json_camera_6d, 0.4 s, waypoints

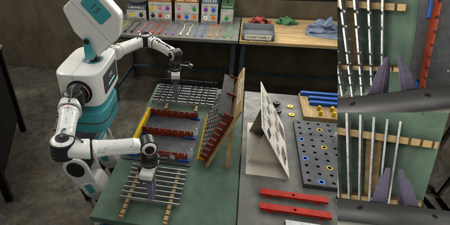R -69 335 1372, 2 84 54, -22 54 -82, 18. L 40 -99 1966, 2 84 55, -1 55 -84, 18. Base. Camera 1082, -2 -84 -54
{"right": {"position": [-0.069, 0.335, 1.372], "rotation": [0.975, 0.101, -0.198, -0.221, 0.535, -0.815], "gripper": 0.018}, "left": {"position": [0.040, -0.099, 1.966], "rotation": [1.000, -0.007, -0.020, -0.013, 0.545, -0.838], "gripper": 0.018}, "base": [0.000, 0.000, 0.000]}

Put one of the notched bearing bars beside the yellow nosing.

{"right": {"position": [-0.069, 0.335, 1.372], "rotation": [0.975, 0.101, -0.198, -0.221, 0.535, -0.816], "gripper": 0.018}, "left": {"position": [0.063, -0.096, 2.003], "rotation": [0.976, 0.100, -0.191, -0.215, 0.540, -0.814], "gripper": 0.018}, "base": [0.000, 0.000, 0.000]}
